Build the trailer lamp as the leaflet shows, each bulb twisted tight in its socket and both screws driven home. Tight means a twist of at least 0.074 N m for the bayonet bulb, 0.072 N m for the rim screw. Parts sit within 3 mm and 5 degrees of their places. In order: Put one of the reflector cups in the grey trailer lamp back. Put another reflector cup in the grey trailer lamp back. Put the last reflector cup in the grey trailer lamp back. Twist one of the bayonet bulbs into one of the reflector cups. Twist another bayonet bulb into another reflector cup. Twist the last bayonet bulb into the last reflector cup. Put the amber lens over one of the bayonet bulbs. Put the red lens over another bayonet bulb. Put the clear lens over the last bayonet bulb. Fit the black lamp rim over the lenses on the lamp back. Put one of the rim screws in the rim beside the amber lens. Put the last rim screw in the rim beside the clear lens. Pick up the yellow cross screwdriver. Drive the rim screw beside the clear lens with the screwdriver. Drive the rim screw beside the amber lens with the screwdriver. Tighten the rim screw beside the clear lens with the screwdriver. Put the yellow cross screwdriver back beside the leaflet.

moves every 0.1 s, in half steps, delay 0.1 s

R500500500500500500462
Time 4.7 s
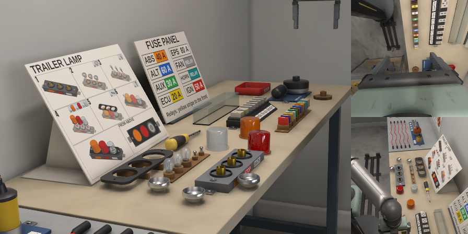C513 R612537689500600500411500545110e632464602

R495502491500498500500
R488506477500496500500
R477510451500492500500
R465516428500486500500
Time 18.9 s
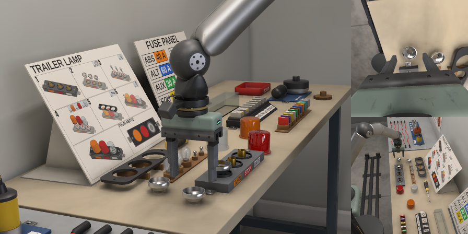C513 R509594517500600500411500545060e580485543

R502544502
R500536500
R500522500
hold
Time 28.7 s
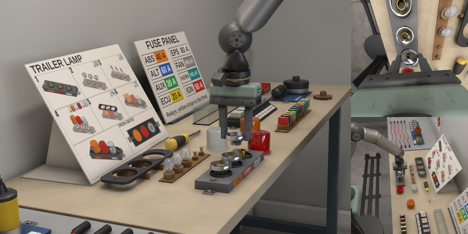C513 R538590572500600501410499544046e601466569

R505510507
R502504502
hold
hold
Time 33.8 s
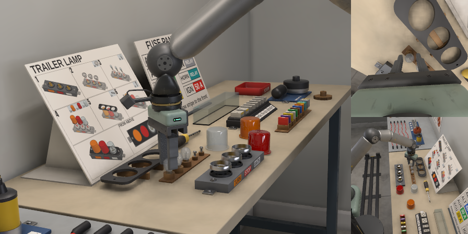C513 R497598551500600500460500592036e573491553

R502500500500500500481
hold
R500500500
hold
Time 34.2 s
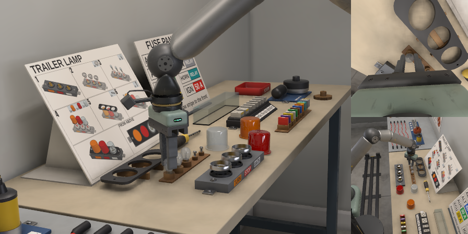C513 R497599551500600500460500592023e573491553

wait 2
R500484500
R502466500500496500500
R510456497500474500500
R521458494500450500500
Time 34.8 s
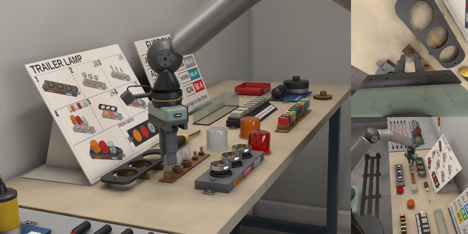C513 R497594551500600500457500590023e576488554

R533468489500438500500
R543480489500432498500
R548488487500430498500
R548490485500430500500
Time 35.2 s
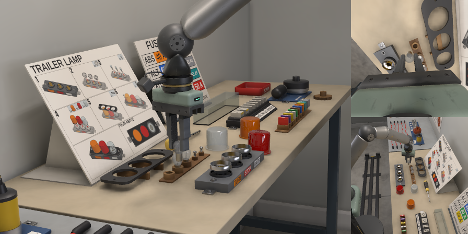C513 R505587549500600500419500559023e582480557

R548492485500430500500
R548494487500430500500
R550494487500428500500
R548496487500430500500
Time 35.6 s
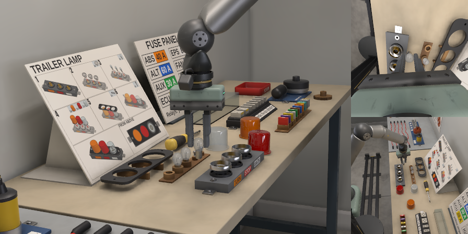C513 R516586546500600500400500508023e589474561

R542506486500438498500e516488522
R531514489500448498500e508494519
R519516496498468500500
R506516499498486500500
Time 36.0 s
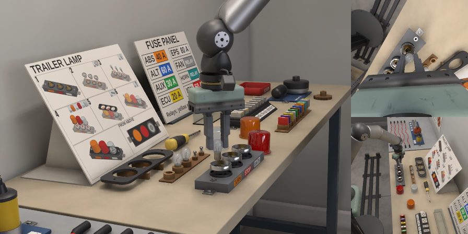C513 R524587543500600500407500464023e592472564

R500512500500494500500
hold
hold
hold
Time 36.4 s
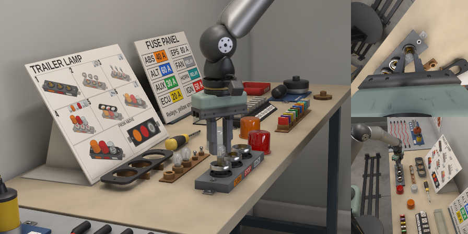C513 R525589543500600500408500461023e591473564

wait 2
R500502500
R500504500
R500508500
R500510500
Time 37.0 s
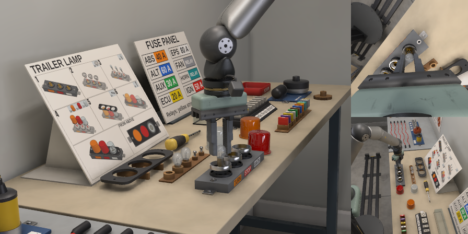C513 R525590543500600500408500461023e590473564

R500510500
R500508500
R500510500
R500510500
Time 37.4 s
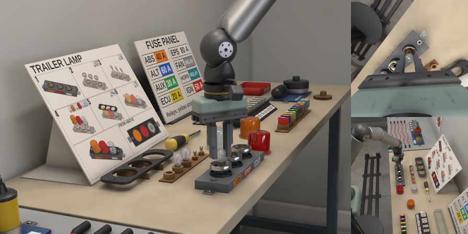C513 R525592543500600500408500461023e590474564

R500510500
R500508500
R500506500
hold
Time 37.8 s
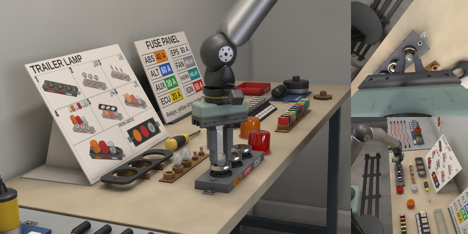C513 R525594543500600500408500461023e589474564

hold
R500502500500516500500
R500502500500536500500
R500502500500562500500
R500502500500586500500
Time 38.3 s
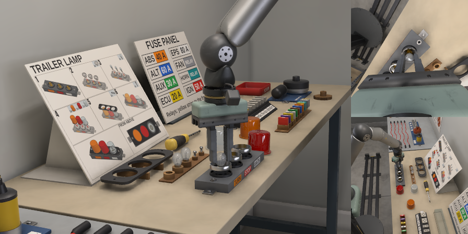C513 R525594543500600500404500473023e589474563

R500502500500600500500
R500502500500604500500
R500502500500602500500
R500502500500598498500
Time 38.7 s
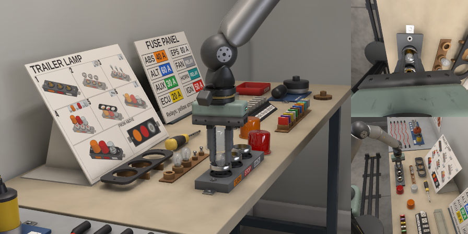C513 R525594543500600499410500544023e590473556

R498502500500588498500
R498502500500576500500
R498502500500562500500
R498502500500550500500
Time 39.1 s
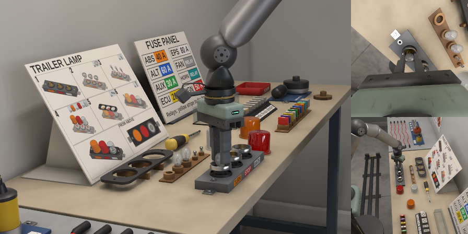C513 R525594543500600499462501593023e590473548

R500502500500536500500
R500502500500524500500
hold
hold
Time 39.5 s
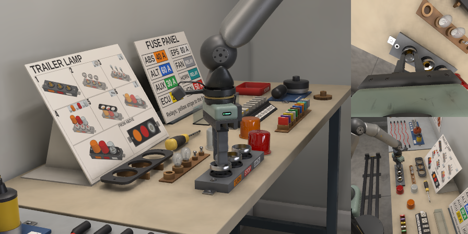C513 R525594543500600499485501599024e590473546

R500500500500502500511
hold
hold
hold
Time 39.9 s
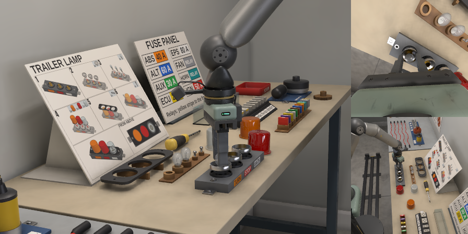C513 R525594543500600500486500599035e591473546

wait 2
R500486500
R496470504500498500500
R476462520500490500500
R452466539500484500500
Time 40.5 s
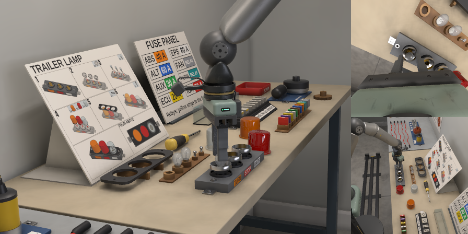C513 R524590544500600500484500599035e592472548

R434480553500480500500
R425496558500476500514
R430506555500478500500
R443510546500482500500
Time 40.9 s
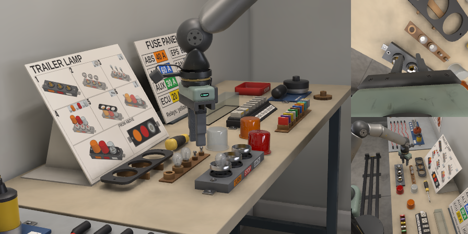C513 R509586556500600500468501595048e583479554

R463512528500488500500
R480514514500494500500
R493510505
R498502502502498502500
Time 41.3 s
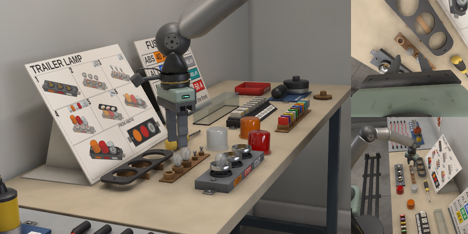C513 R502589561501600499461501592049e579484557

hold
hold
hold
hold
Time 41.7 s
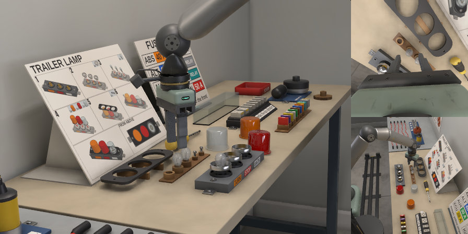C513 R502589561500600500460500592049e579484557

hold
R500510500500500500488
R502522500
R502536498
R500540498
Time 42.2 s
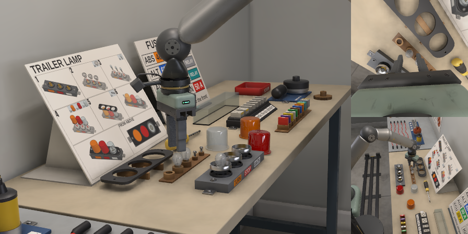C513 R502592561500600500460500592037e578485557

R500534500
R500520500
R500510500
R500502500
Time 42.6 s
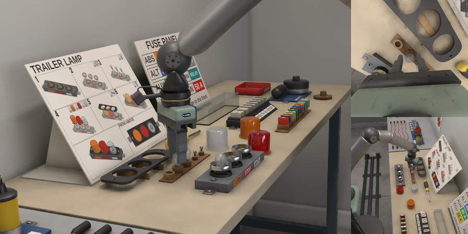C513 R502599561500600500460500592037e575488557

hold
R500500500500500500481
R500500500
hold
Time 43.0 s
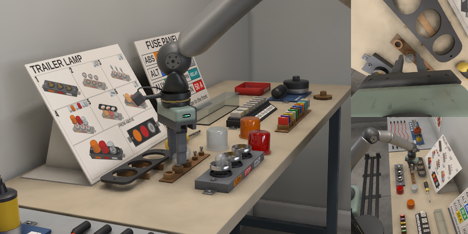C513 R502599561500600500460500592023e576488557

hold
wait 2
R500484500
R502466500500496500500
R512456499500476500500
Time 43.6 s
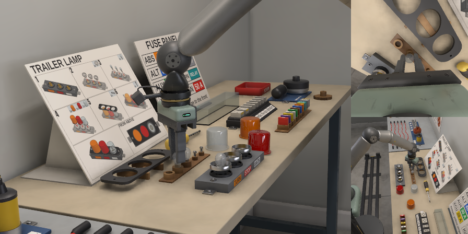C513 R502596561500600500460500592023e577486557

R524458499498452500500
R536468498498436500500
R547480497500432500500
R551486493502430500500
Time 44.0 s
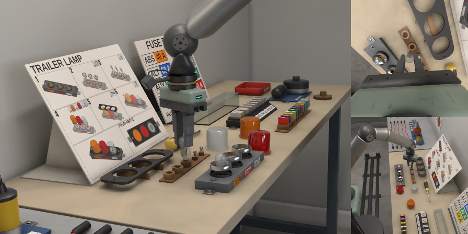C513 R507589561500600499433500574023e582480560

R553490494500428500500
R555494496500430498500
R553494496500430498500
R553494494500430500500
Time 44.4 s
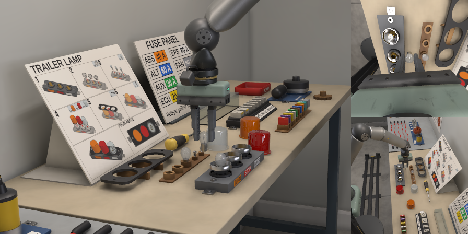C513 R519586560500600500404500528023e591473564

R553498496500430500500e534478524
R545504497500438500500
R534512498500448500500
R520518498500466498500
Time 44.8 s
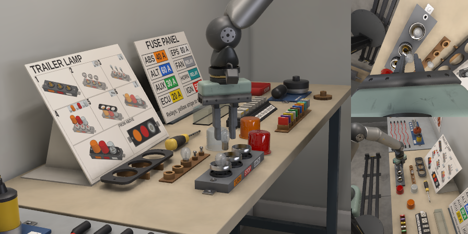C513 R530586559500600500403500477023e598468568

R506518499498484500500
hold
R500502500500500500500
R500500500
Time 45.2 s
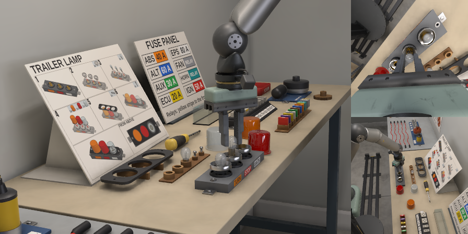C513 R533589558500600499408500460023e597468569

hold
hold
R500502500
R500504500
R500506500
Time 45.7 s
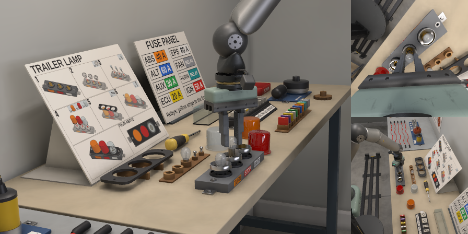C513 R532590558500600500408500461023e597469569

R500508500
R500510502
R500510500
R500510500
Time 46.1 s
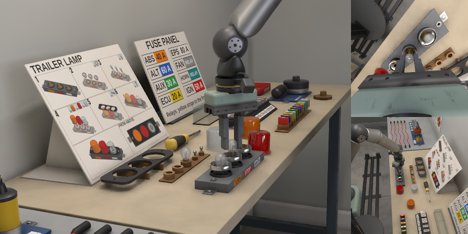C513 R532591558500600499408500461023e596469570

R500510500
R500510500
R500508500
R500506500
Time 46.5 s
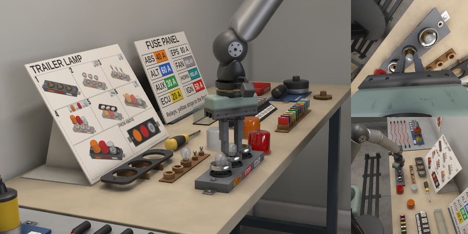C513 R532594558500600500408500461023e595470570

hold
hold
R500502500500514500500
R500502500500534500500
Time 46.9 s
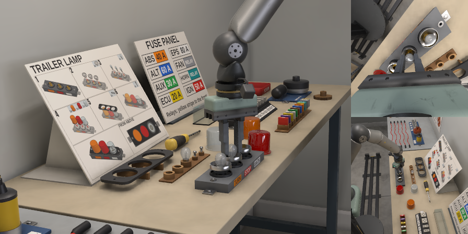C513 R532594558500600499406500465023e594470569

R500502500500564500500
R500502500500588500500
R500502500502600500500
R500502500500604498500
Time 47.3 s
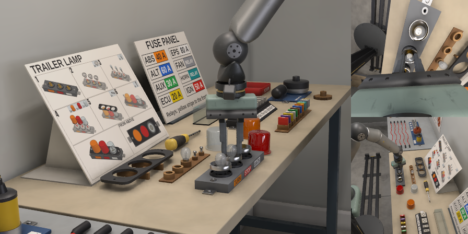C513 R532594558500600500401500515023e594470565

R500502500500602500500
R500502500500598500500
R500502500500588500500
R500502500500576500500
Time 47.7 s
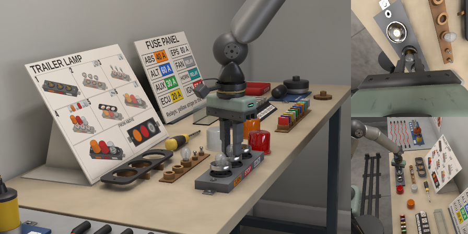C513 R532594558500600500439500579023e594470558

R500502500500562500500
R500502500500548498500
R500500500500534498500
R500500500500522500500
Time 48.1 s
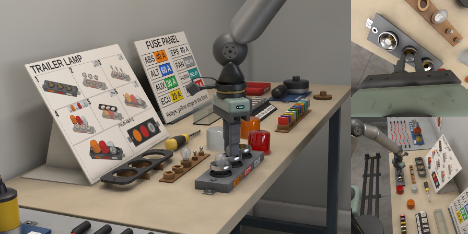C513 R532594558500600500480500598024e594470553

R500500500500512500500
R500500500500506500500
hold
hold
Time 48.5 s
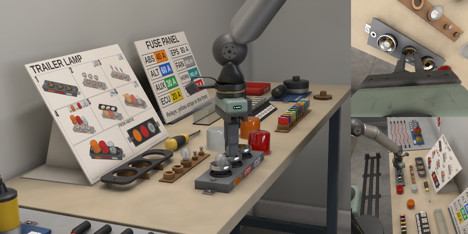C513 R532594558500600500486500599023e594470552

R500500500500500500511
hold
hold
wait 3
R500486500
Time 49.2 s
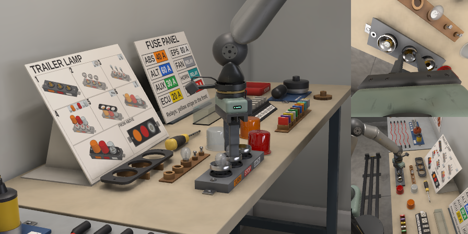C513 R532594558500600500486500599034e594470552

R496470504500498500500
R474462513500492500500
R447464527500484500500
R426480536500478500500
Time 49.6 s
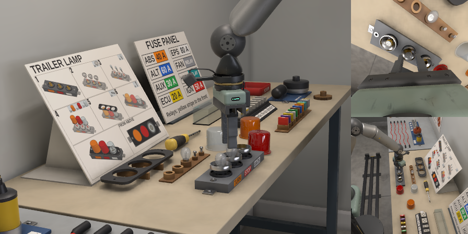C513 R528588560500600500481500598034e595469554

R417496543500476500514
R421508540500478500500
R434510533500482500500
R458512520500488502500
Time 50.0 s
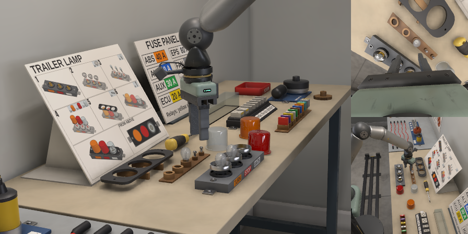C513 R513587568501600500466500594048e586476558

R479514510500494502500
R492508503
hold
hold
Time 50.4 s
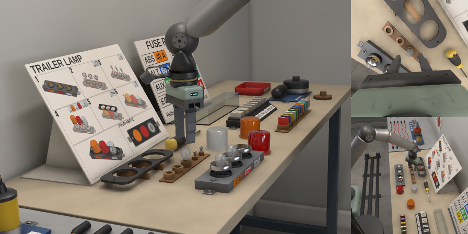C513 R507589571500600500461500592048e581481560

hold
hold
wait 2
R500510500500498500488
R502522500
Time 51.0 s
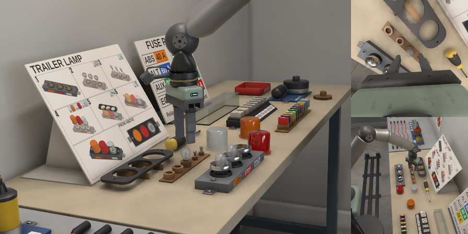C513 R507589571500600500461500592048e582481560

R502534500
R500538500
R500532500
R500520500
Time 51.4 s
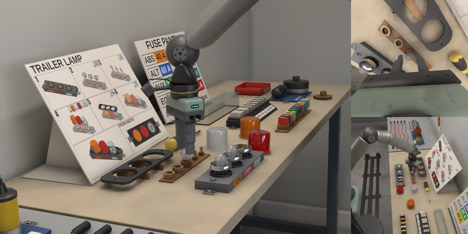C513 R507597571500600500460500592036e579484560

hold
hold
R500500500500500500481
hold
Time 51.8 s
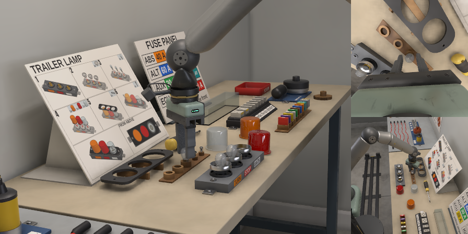C513 R507599571500600500460500592033e578485561

hold
hold
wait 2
R500484500
R502466500500496500500
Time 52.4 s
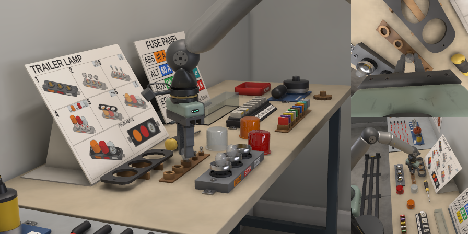C513 R507597571500600500460500592023e578484560

R514456501500474500500
R526456503500452500500
R542466502500438500500
R552480504500432500500
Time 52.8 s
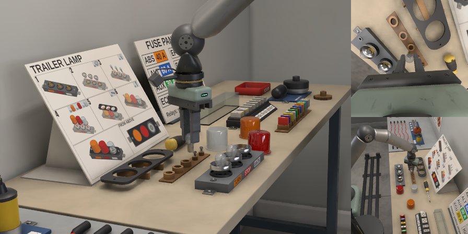C513 R513588572500600500433500574023e586477563

R556488504500430498500
R556492504500428498500
R558494504500428500500
R558494504500430500500
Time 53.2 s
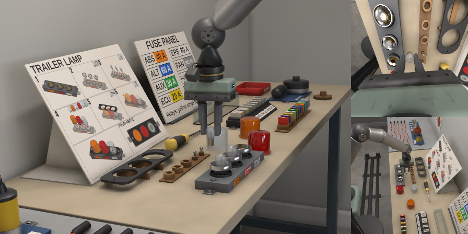C513 R525586573500600500404500528023e595470568

R558494504500430500500
R556496504500430500500
R548504503500438500500
R538512502500448498500
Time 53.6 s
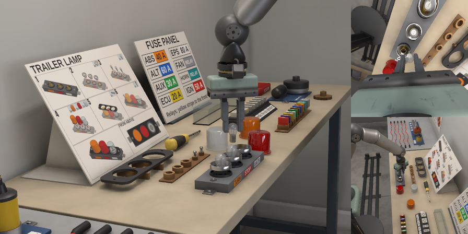C513 R537586573500600500403500476023e603465571

R522518502500466498500
R508518501500484500500
R500512500
hold
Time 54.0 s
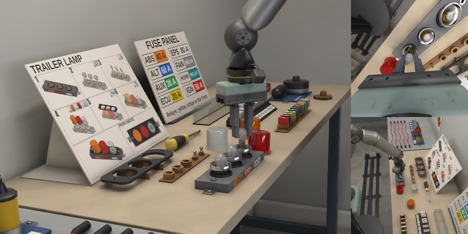C513 R540589574500600500408500460023e603465573

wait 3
R500502500
R500504500
R500506500
R500508500
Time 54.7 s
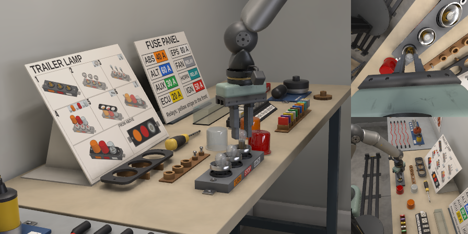C513 R540590574500600500408500460023e603466573

R500508500
R500508500
R500510500
R500510500
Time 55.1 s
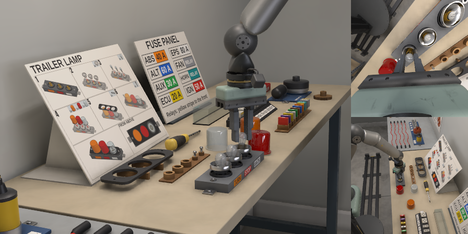C513 R540592574500600500408500460023e601466573

R500510500
R500510500
R500508500
hold
